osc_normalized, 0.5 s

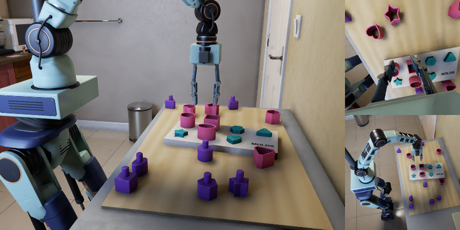R 507 114 973, 1 0 -100, 100 -5 1, 54. Base. Camera 592 -857 1251, -19 93 -33, 98 20 -1

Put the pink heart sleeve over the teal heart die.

[-0.331, 0.584, -0.033, 0.005, 0.003, 0.224, 0.08, 0.000, 0.000, 0.000]
